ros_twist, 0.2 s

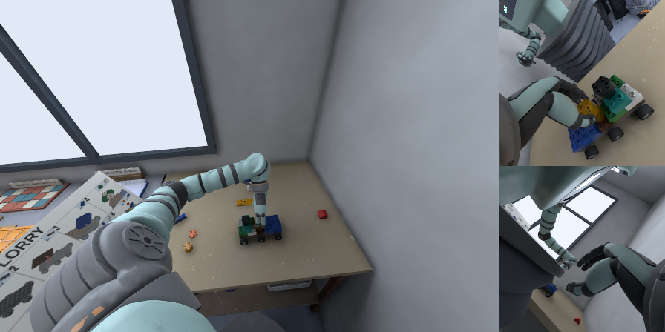R 198 -102 156, 29 82 -50, 17 47 87, 35, tips 13 16 104, 18 63 106, 4 64 105. L 379 278 83, -1 1 -100, 68 73 0, 26, tips 13 -20 104, 20 -58 105, 5 -58 105. Base. Head 40 35. Camera 103 57 622, 58 53 -63, 64 -77 -5

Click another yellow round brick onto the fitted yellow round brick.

right_twist: {linear: {x: 0.000, y: 0.000, z: 0.000}, angular: {x: 0.00, y: 0.00, z: 0.00}}
right_gripper: {position: 0.035}
right_thumb: {thumb_x: 0.000, thumb_y: 0.000, thumb_z: 0.000}
right_index: {index_x: 0.000, index_y: 0.000, index_z: 0.000}
right_middle: {middle_x: 0.000, middle_y: 0.000, middle_z: 0.000}
left_twist: {linear: {x: -0.003, y: 0.003, z: -0.014}, angular: {x: 0.00, y: 0.00, z: 0.00}}
left_gripper: {position: 0.011}
left_thumb: {thumb_x: 0.000, thumb_y: 0.000, thumb_z: 0.000}
left_index: {index_x: 0.000, index_y: 0.000, index_z: 0.000}
left_middle: {middle_x: 0.000, middle_y: 0.000, middle_z: 0.000}
cmd_vel: {linear: {x: 0.000, y: 0.000}, angular: {z: 0.00}}
head: {pan: 0.00, tilt: 0.00}
